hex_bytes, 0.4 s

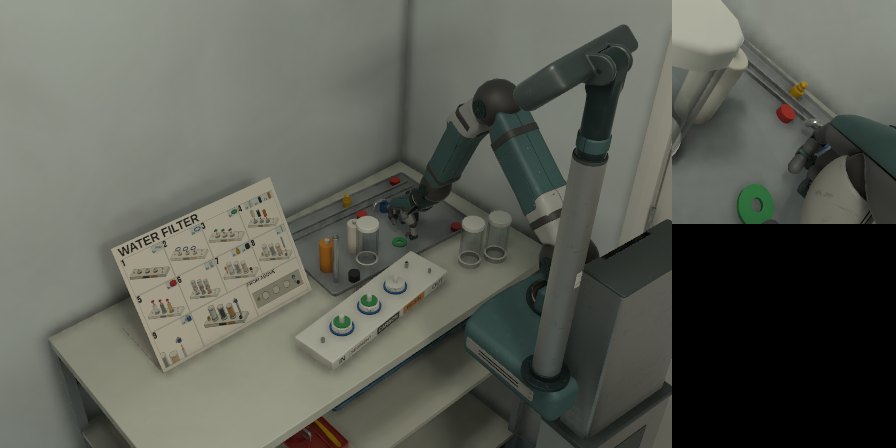R 156 1337 1713, 0 100 -1, -50 1 87, 32, tips 15 15 108, 15 79 109, 6 44 74. Base. Camera 1378, -1 61 79, 100 1 0

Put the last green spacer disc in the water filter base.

8048109747EA7EA807AA2800800800800800800800800800800800800
